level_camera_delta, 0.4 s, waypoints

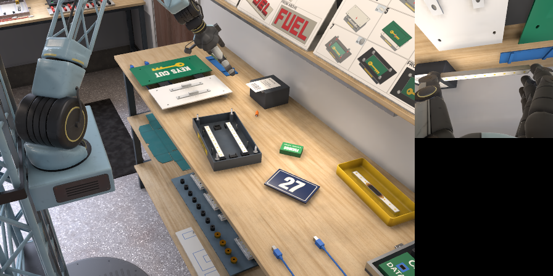R 52 750 1636, 51 83 24, -29 -10 95, 152, tips 0 -104 169, 30 103 171, 0 95 175, -30 97 174. Camera 869, -1 57 82, 100 2 0

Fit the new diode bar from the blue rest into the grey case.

R501501389497505503500t500505503i500489506m500501499r500501499
